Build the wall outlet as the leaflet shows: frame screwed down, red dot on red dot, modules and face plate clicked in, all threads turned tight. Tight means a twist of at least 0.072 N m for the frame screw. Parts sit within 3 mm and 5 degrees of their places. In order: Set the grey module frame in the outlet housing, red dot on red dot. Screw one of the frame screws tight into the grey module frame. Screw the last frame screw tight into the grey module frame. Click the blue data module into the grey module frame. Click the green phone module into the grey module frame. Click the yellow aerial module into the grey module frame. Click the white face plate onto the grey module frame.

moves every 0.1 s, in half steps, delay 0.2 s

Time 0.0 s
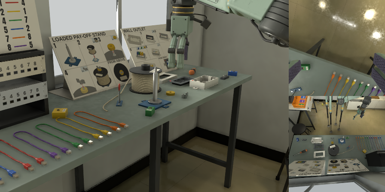C518 R529551499500600500468500405120e575510424

hold
B502498500
B508493498
B517486496
B526479494
B534473493
B540468492
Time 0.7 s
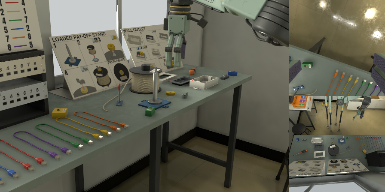C518 R526550505500600500467500405120e573510428

B545463491
B549460490
B551458489
B553457489
B551458489
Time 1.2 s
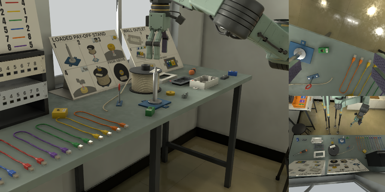C518 R513550535500600500464500407120e558510454

B549460490
B545464491
B540468492
B533473493
B526478494
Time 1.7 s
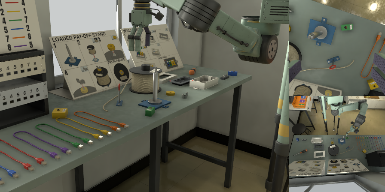C518 R498551569500600500461500408120e539510488

B518485496
B509493498
hold
hold
hold
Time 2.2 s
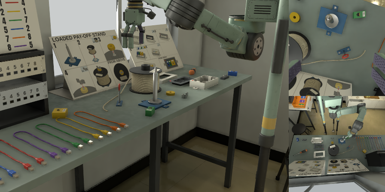C518 R492551584500600500460500409120e531510505

hold
R503502505500498500470
R520506526500482500500
R540510554500466500500
R559516582500458500500e481478543
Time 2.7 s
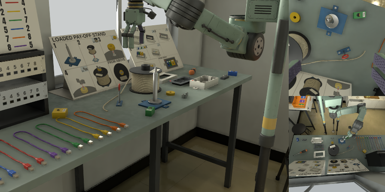C518 R493551584500600500462500408119e531510504

R571520599500456500500e465492557
R578524605500456500500e455502569
R580526605500456500500e453510579
R578528605502458499500e451522586
R578532607502458499500e455516596
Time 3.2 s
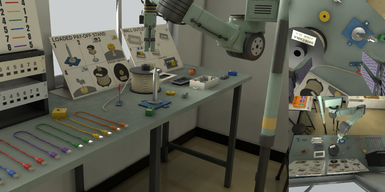C518 R512556610500600499503499400090e522507521

R576534604502460501500e458520605
R575536602502460501500e468516607
R577540603502460501500e475518611
R573542600502460501500e482526617
R573550602502460499500e492524620
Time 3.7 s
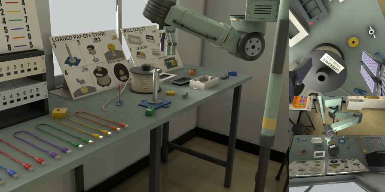C518 R530565634500600500536500407090e514511543

R573558600502460499500e503514616
R565564591502462501500
R561574582502464501500
R544580561502474499500
R529580541502484499500
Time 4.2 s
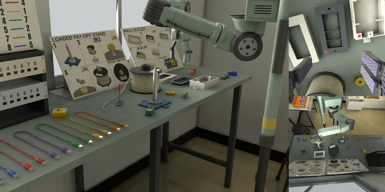C518 R549579660500600499566500425090e513515574

R511566520502492501500
R502548507
R498524501
hold
hold
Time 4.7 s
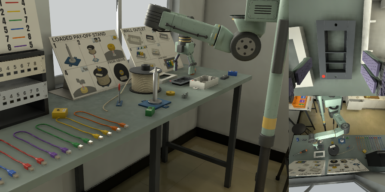C518 R555596667500600499574500433090e514522587

hold
R499518502
R499536502
R499542502
R498532501
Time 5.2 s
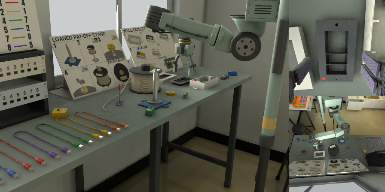C518 R554599667500600500574500433090e514523587

R500526500
R500522500
R500514500
hold
hold
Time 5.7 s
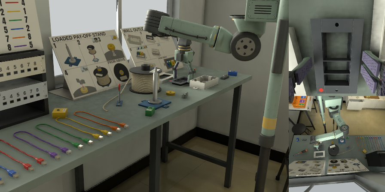C518 R554607667500600500574500432090e514527589

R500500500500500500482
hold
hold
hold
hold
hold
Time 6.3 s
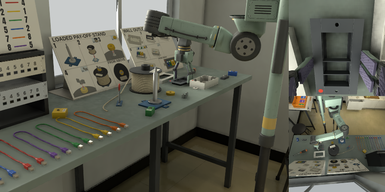C518 R554607667500600500574500433083e514528589

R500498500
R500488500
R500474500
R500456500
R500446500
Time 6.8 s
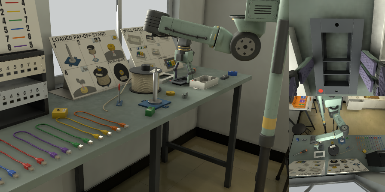C518 R554605667500600500574500433083e514526588

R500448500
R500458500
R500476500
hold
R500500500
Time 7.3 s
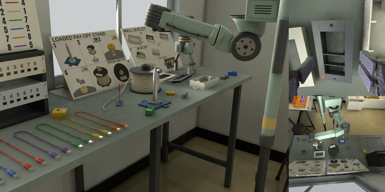C518 R554594667500600500574500433079e514521587

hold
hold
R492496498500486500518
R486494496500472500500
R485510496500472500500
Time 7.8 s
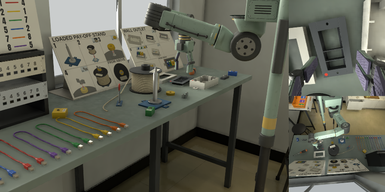C518 R554593667500600500574500433072e515521587

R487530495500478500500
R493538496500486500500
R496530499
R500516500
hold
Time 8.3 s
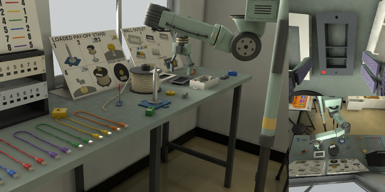C518 R551597666500600500586500449090e514522585

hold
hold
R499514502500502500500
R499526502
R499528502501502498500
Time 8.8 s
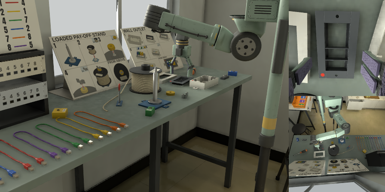C518 R551599666500600500586500449090e514523586

R500524500
R500520500
R502518501
hold
hold
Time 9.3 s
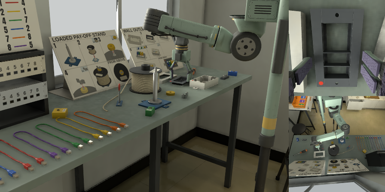C518 R551606667501600500585499448090e513526586

hold
R500500500499500502482
hold
R500500500500500500500
hold
hold
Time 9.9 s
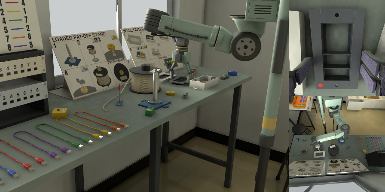C518 R551607667500600500585500448085e513526587

hold
hold
hold
R500494500
R500482500
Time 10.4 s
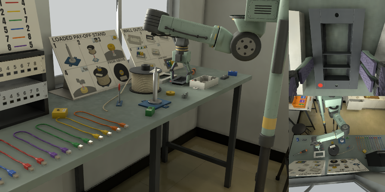C518 R551607667500600500585500448083e513526587

R500466500
R500450500
R500446500
R498452499
R500466500
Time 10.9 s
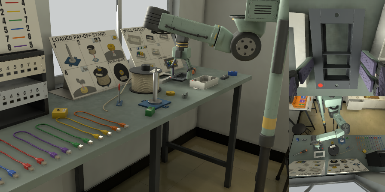C518 R551600667500600500585500448083e513523586

hold
hold
hold
hold
R502472499
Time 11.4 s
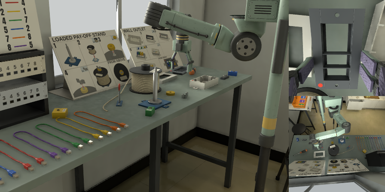C518 R551593667500600500585500448083e514520585

R507442496500502500500
R519412490500504500500
R535398484500506500500e505480495
R556396477500508500500e508482502
R570406471498510499500e513472505
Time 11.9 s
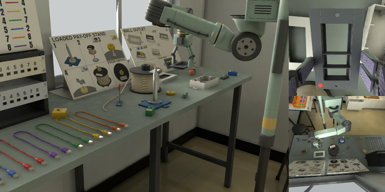C518 R553583666500600500585500447083e515515583

R584424464498512501500e514478516
R588444463498512499500e508500525
R575474468498512499500e506506524
R556498475498508499500
R532518488500504500500
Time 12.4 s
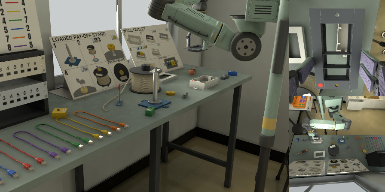C518 R571561658499600501580501439083e518511586

R514528495501502498500
R502522499
hold
R500500500
hold
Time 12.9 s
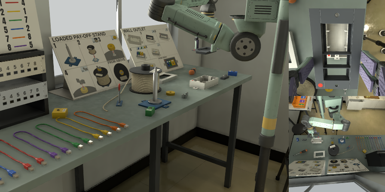C518 R579564655500600500577500436083e518512588

R499504502
R500526500
R500552500
R500574500
R502584501
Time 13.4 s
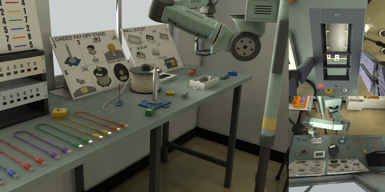C518 R579567655500600500577500436083e518513588

R502582499
R501580498
R500566500
R500552500
R500536500
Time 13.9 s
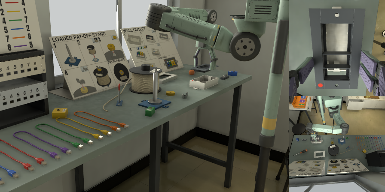C518 R579589655500600500577500436083e516522590

R500530500
R500522500
R500518500
R500516500
R500518500
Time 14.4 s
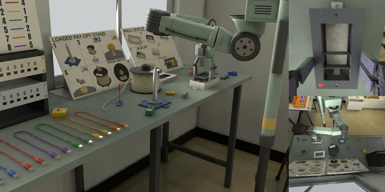C518 R579597655500600500577500436083e515526591

R500518500
R500516500
hold
hold
R500502500500500500513
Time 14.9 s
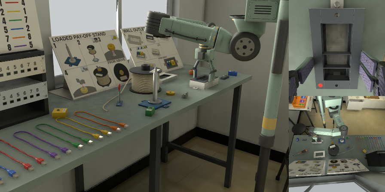C518 R579602655500600500577500436083e515529592

hold
hold
hold
hold
hold
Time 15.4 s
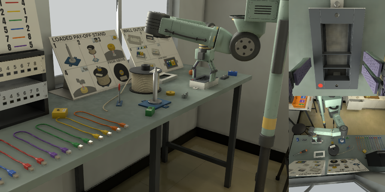C518 R579602655500600500577500436096e515529592

R500496500
R502476501500496500500
R506456508500490500460
R527444530500472500460
R551442557500454500460
R574452579500442500460
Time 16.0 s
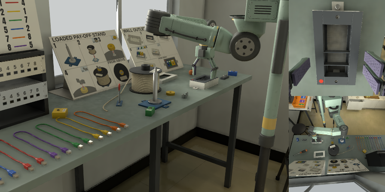C518 R580597655500600500579500439096e515526592

R584468590499438502461
R591482596500436500500
R591490596500438500500
R589502593502440501500e592506590
R587510593502440501500
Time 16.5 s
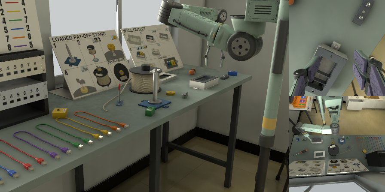C518 R598587675500600499599500484058e532518614

R570526574502450499500
R552536555504462499500
R527542532504478501500
R507538512
R498526501
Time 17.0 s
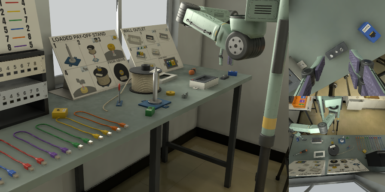C518 R618590695500600499595500531046e553522633

hold
hold
hold
R502516501500500500472
R501532502
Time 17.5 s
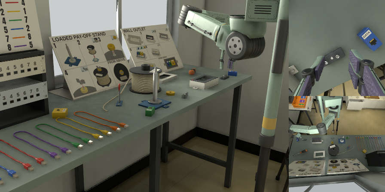C518 R619596697500600500594500534046e554524634

R502536501
R500528500
R500524500
R500520500
R500512500
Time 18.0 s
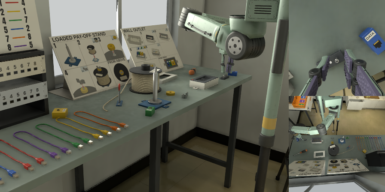C518 R619602697500600500594500534023e555527635

hold
hold
R500500500501500498482
hold
hold
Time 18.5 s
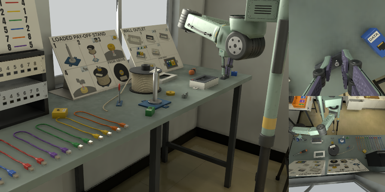C518 R619605697500600500594500534017e555528636

hold
hold
hold
hold
hold
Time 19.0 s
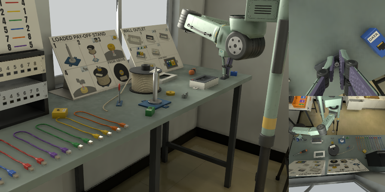C518 R619605697500600500594500534008e554529635

R500496500
R500488500
R500474500
R500460500
R500452500
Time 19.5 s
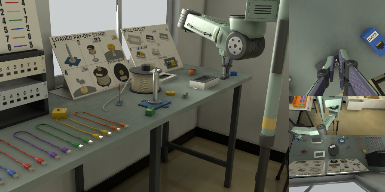C518 R619603697500600500594500534007e554528635

R500454500
R500466500
hold
hold
hold
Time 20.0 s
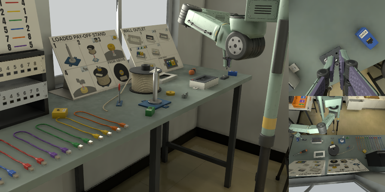C518 R619593697500600500594499534007e554523634

hold
R488482489499474502500
R473468476500446500500
R455464457500422500500
R439474441498406499500e440464445
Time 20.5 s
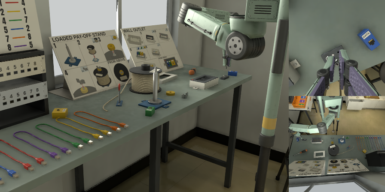C518 R618590696500600500589500545007e554522633

R431484432498400499500e427484438
R425492429498396499500e424494433
R427500430498398499500e426510433
R432508435498406499500e438504434
R444518446498420499500e454498445
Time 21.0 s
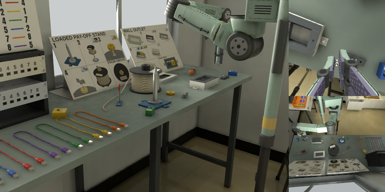C518 R601585680500600501524499597007e538515619

R460522463498440499500
R480530480498468499500
R494534492
R500524500499498502500
hold
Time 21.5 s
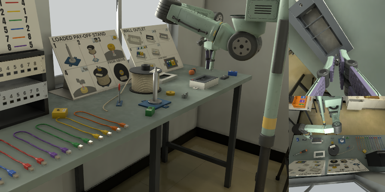C518 R590591669501600500471500596007e527515607

R500500500500500500500
hold
hold
hold
R500504500500488500500
R500508500500476500500
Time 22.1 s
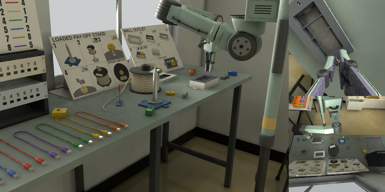C518 R590593670500600500471500596007e527516607

R500510500500480500500
R500512500500488500500
R500512500
R500512500
R500512500
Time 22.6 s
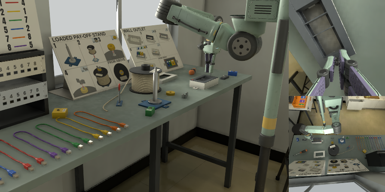C518 R590595670500600500459500591007e527516608

R500510500
R500506500
hold
hold
hold
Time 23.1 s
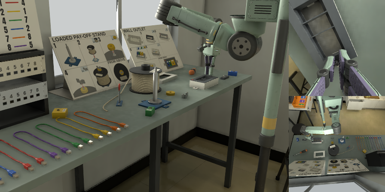C518 R590598669500600500458500591007e527517608

R500506500
R500512500500508500500
R499512502500548500500
R498504506500594500500
R500504508500618500500
R502504507500624500500
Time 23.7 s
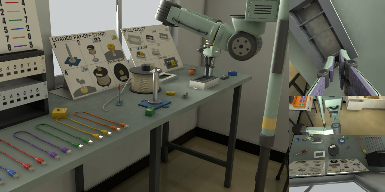C518 R590599670500600500471500596007e527518608

R502504507501624498500
R505504505501624498500
R505504505500624500500
R505504503500624500500e497528505
R506504502501622498500
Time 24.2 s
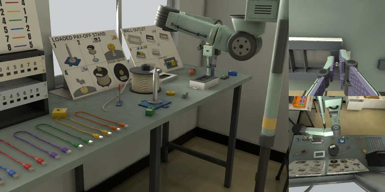C518 R591599671500600499571500570007e526524610

R506504502501624498500
R506504500500624500500
R507504498500626500500
R505504497500624500500
R503504497501626498500
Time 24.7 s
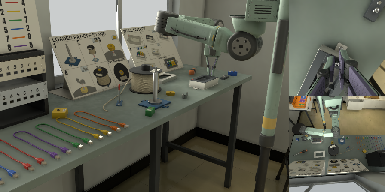C518 R592599671500600500594500467007e526529611

R503504495501626498500
R502502494500624500500
R500502494500624500500
R499502496498622499500e496522499
R497502495500624500500
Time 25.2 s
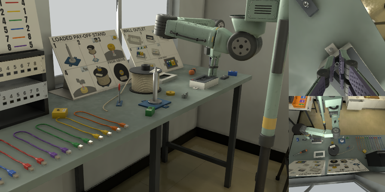C518 R593599670500600500512500401007e525533611

R497502497500622500500
R495502497500622500500
R494502498500622500500
R494502500499624502500
R494502500499624502500
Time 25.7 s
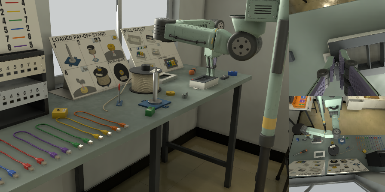C518 R593599669501600500416500445007e524536610

R493502502500626500500
R495502503500616500500
R497502503500576500500
R499502502500528500510
R499502502500504500508
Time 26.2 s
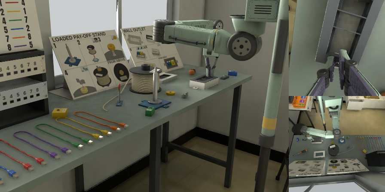C518 R591599669500600500413500550007e523538609

hold
hold
R500500500500492500500
R502498499500450500500
R505496497500406500500e500498500
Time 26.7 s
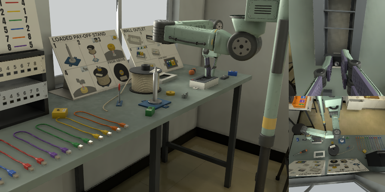C518 R591599669500600500420500560015e523538609

R505496497500382500500
R506500500500378500500
R506500502500378500500
R506500502500376500500
R505500503500376500500
